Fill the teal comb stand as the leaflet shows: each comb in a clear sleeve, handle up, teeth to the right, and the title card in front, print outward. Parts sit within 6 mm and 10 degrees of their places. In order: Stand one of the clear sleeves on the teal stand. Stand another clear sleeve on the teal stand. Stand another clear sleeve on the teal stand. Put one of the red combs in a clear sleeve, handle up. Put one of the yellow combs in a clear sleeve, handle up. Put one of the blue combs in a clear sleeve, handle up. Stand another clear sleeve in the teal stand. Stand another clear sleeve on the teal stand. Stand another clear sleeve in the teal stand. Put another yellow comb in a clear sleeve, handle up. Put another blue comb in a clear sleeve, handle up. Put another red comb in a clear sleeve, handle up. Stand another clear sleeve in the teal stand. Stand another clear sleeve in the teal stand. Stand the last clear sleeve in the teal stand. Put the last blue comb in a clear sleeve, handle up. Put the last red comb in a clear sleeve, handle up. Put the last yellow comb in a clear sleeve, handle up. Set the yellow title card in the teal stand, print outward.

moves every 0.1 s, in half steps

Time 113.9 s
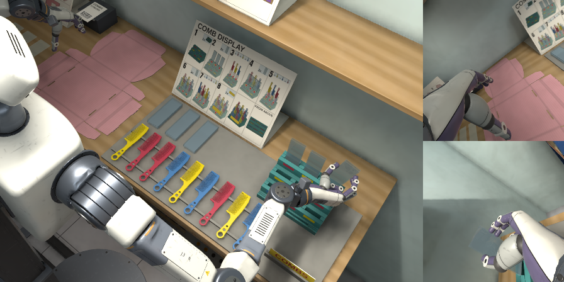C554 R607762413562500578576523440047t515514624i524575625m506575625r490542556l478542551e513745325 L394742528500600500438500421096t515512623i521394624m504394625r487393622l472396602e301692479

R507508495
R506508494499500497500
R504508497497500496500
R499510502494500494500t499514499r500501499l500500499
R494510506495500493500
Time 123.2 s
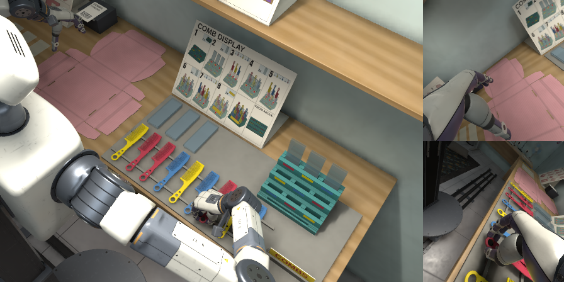C554 R506805399493600501419493558018t515530624i524562626m506562625r490540559l479540553e525719317 L394742528500600500438500421096t515512623i521394624m504394625r487393622l472396602e301692479

R507454488528528533500
R515440490534534539500r500501499l500501498
R522430494534536541500
R532420499537540545500
R539414503541542547500r500501499
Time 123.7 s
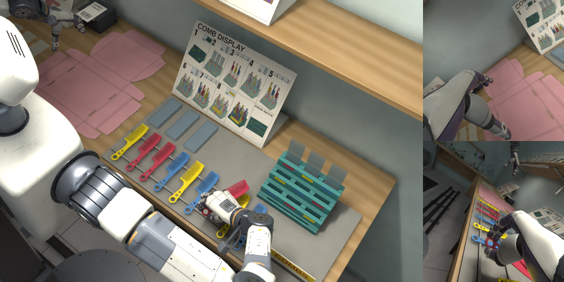C554 R509789398467589532446454570018t515530624i524562626m506562625r490541557l478542551e523708307 L394742528500600500438500421096t515512623i521394624m504394625r487393622l472396602e301692479

R548406508543544551500
R555398512545546552500
R561394517547548552500
R564394521547548552500
R566396524547546552500
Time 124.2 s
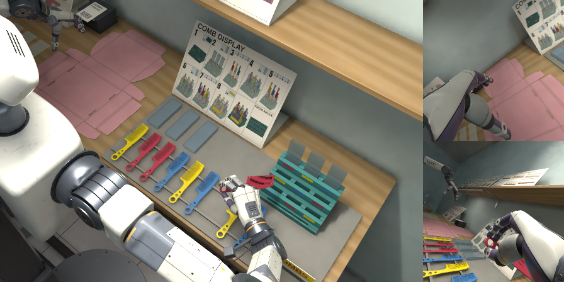C554 R522763403457551574500418557018t515530624i524562626m506562625r490542556l478542551e522702304 L394742528500600500438500421096t515512623i521394624m504394625r487393622l472396602e301692479

R569396528545546552500
R569400533546546554500
R569404537546546554500
R569412540547546552500
R568420543547548552500
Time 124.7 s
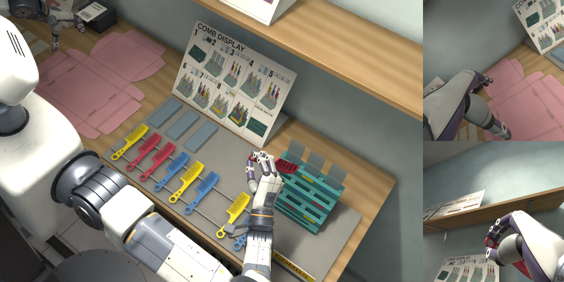C554 R540738411479503598552416514018t515530624i524562626m506562625r490542556l478542551e521706304 L394742528500600500438500421096t515512623i521394624m504394625r487393622l472396602e301692479

R565430544547548552500e492574519
R561438547546548554500e488594530
R556450548546546554500e482614545
R550462550546546554500e476634566
R541476547542542548500
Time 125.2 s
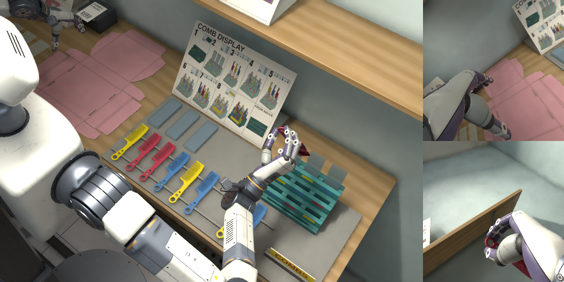C554 R557722422525467591578451461018t515530624i524562626m506562625r490542556l478542551e517730313 L394742528500600500438500421096t515512623i521394624m504394625r487393622l472396602e301692479

R532488542535536540500t501515496i498490497r499501500
R522498535528530533500
R514502525521522525500
R508504515514516517500
R504502509509510512500
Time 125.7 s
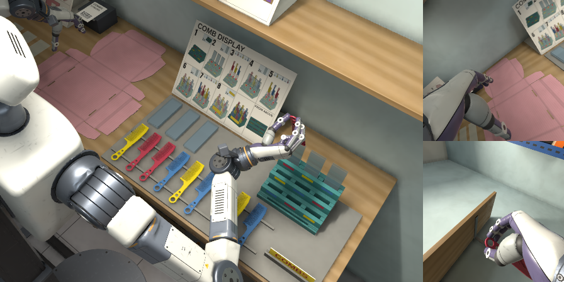C554 R563721429554459574575483436018t515529624i523562626m506562625r490543556l478542551e512750331 L394742528500600500438500421096t515512623i521394624m504394625r487393622l472396602e301692479

R503502504
R502500501
hold
hold
R503500506
R505500512
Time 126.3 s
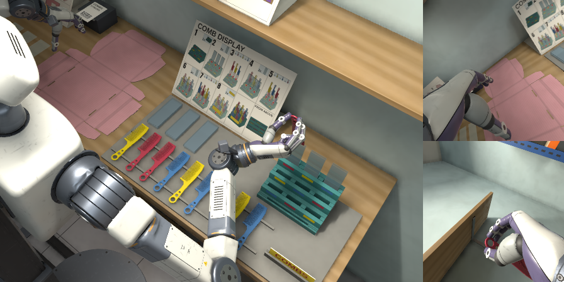C554 R564722430556459572574486434018t515529624i523562626m506562625r490543556l478542551e511751333 L394742528500600500438500421096t515512623i521394624m504394625r487393622l472396602e301692479

R503504511
R500510504
R498514499
R499514497
R502512501
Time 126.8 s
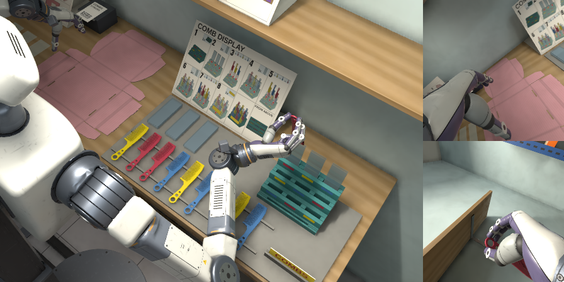C554 R564724431556459572574486434018t515529624i523562626m506562625r490543556l478542551e510752334 L394742528500600500438500421096t515512623i521394624m504394625r487393622l472396602e301692479

R503510504496500503500
R503506504
hold
hold
R510498510491502509500
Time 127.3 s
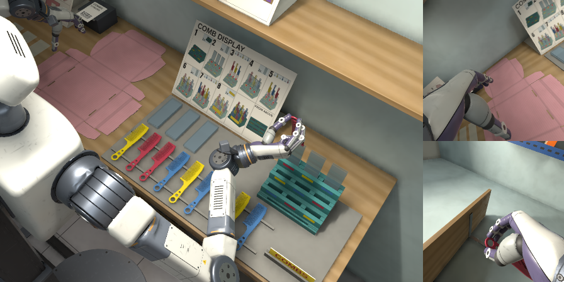C554 R565725432557461573574486434018t515529624i523562626m506562625r490543556l478542551e510752334 L394742528500600500438500421096t515512623i521394624m504394625r487393622l472396602e301692479

R523498521482502517500e514488512
R531500531476502523500e518486517
R532506533474502522500e518486521
R529518530475502521500
R527530526479500518500
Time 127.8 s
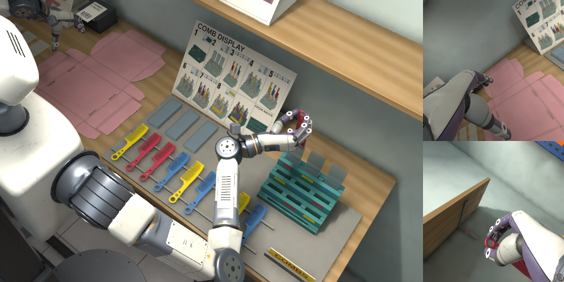C554 R571727438563484576575486436018t515529624i523562626m506562625r490543556l478542551e514750339 L394742528500600500438500421096t515512623i521394624m504394625r487393622l472396602e301692479

R518548517486500513500
R508562507
R502574501
R501580498
R500578500
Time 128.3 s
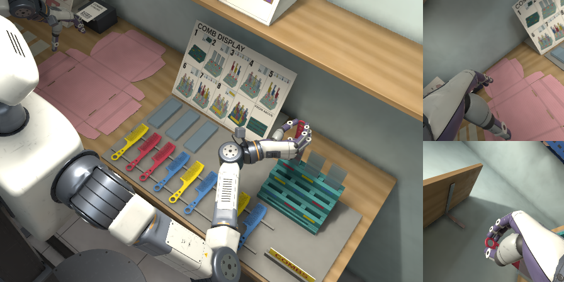C554 R574743440563492577576486436018t515529625i523562626m506562625r490543556l478542551e511753340 L394742528500600500438500421096t515512623i521394624m504394625r487393622l472396602e301692479

R500572500e487514507
R502556501
R502540501
R500522500
hold
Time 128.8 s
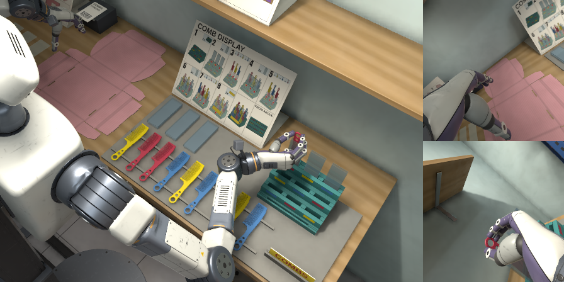C554 R574755441563492577576486436018t515529625i523562626m506562625r490543556l478542551e508756342 L394742528500600500438500421096t515512623i521394624m504394625r487393622l472396602e301692479

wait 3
R502502501t500508498i499495498m500496498
R500504500t499500500i500499500m500499500
Rt500498500i500502500m500502500
R498502499t500496500i500504500m500505500
R497500496t500491500i500512500m500511500r500499502l500499501
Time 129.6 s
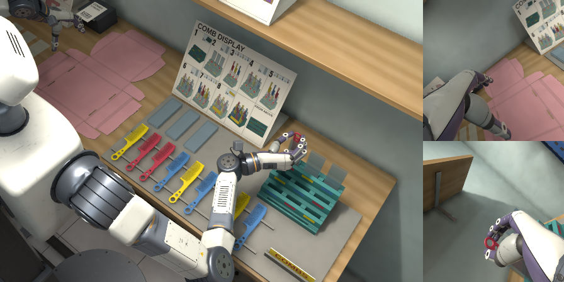C554 R574756440563493577576487436023t515526625i523564626m506564625r490543556l478542551e508756342 L394742528500600500438500421096t515512623i521394624m504394625r487393622l472396602e301692479

R495498493t500488499i500515499m500513500r500498504l501498505
R485492481t500493500i500510500m500509500r500499503l500499504
R478490470498498499500t500498500i500503500r500499506l501498504
R479488471495490493500i500499500l501499504
R485490474488480484500r500499505l501500504
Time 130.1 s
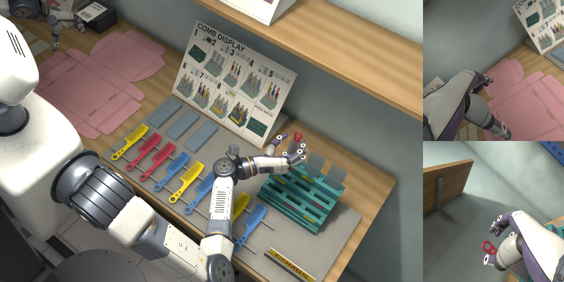C554 R570754436561493579577485438045t515517625i523577626m506576625r490541563l479539557e508755335 L394742528500600500438500421096t515512623i521394624m504394625r487393622l472396602e301692479

R482490470479468472500r500500502
R475494462472458464500r500500502e538416409
R464498449465446456500l500500501
R456504442462440452500
R449514438459438450500
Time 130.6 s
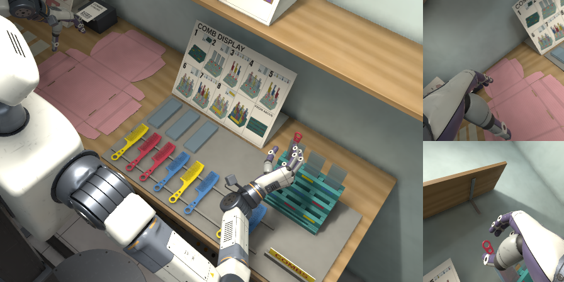C554 R562753426528501596583449477044t515517625i523576625m506576625r490540566l479539560e516734314 L394742528500600500438500421096t515512623i521394624m504394625r487393622l472396602e301692479

R445524438459438450500
R441532436459438450500
R438540434459436450500
R435546435459436450500
R434552437459436450500
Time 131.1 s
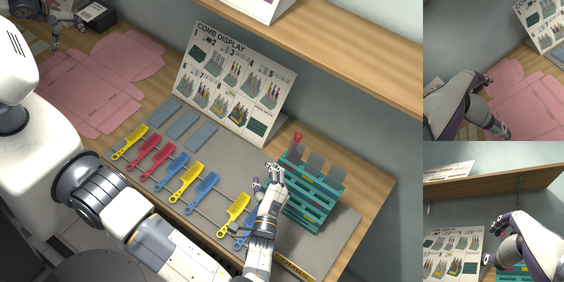C554 R546762411484533593551422537044t515517625i523576625m506576625r490540566l478539560e521710306 L394742528500600500438500421096t515512623i521394624m504394625r487393622l472396602e301692479

R434556442459436450500
R436560445459436450500
R438564451459436450500
R441568457460438451500
R443570462460436451500
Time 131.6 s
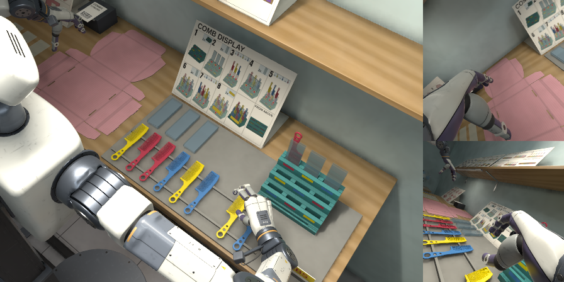C554 R529779396465572560488434574044t515517625i523576625m506576625r490540566l478539560e522702305 L394742528500600500438500421096t515512623i521394624m504394625r487393622l472396602e301692479

R449570468459436450500
R456572476459436450500
R465570485460440451500
R474562493465446456500
R483552498469452461500
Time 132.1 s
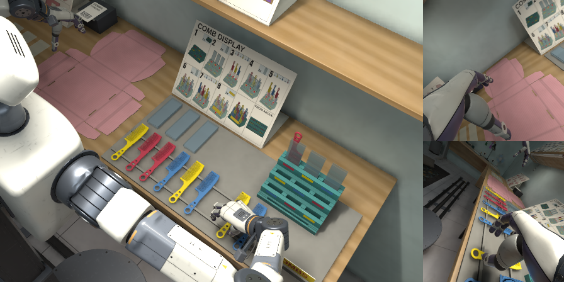C554 R520797389480597516431475568044t515517625i523576625m506576625r490540566l478539560e524707308 L394742528500600500438500421096t515512623i521394624m504394625r487393622l472396602e301692479

R493540501474462468500
R496532503481472476500
R500520504486480483500
R498512504492488489500
R501506503496494495500
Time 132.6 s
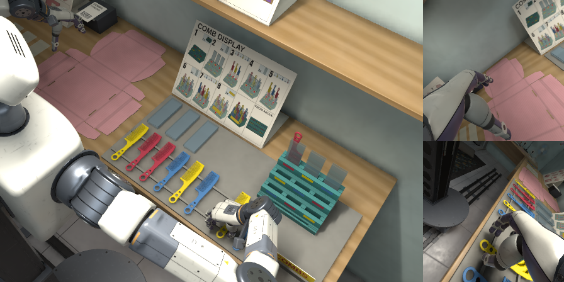C554 R519804389498600498415499553044t515517625i523576625m506576625r490540566l478539560e525714314 L394742528500600500438500421096t515512623i521394624m504394625r487393622l472396602e301692479

R500502500
hold
hold
R499514497t500506500i500495500m500495500
R499526497
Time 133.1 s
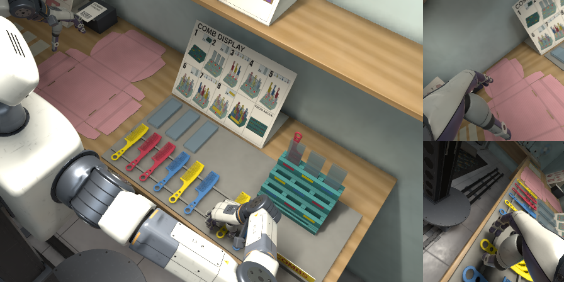C554 R520805389498600497415500552042t515518625i523575625m506575625r490540566l478539560e525714314 L394742528500600500438500421096t515512623i521394624m504394625r487393622l472396602e301692479

R499528497t500505500i500495500m500495500
R501520498t500505500i500495500m500495500
Rt500505500i500495500m500495500
Rt500505500i500495500m500495500
Rt500505500i500495500m501495500
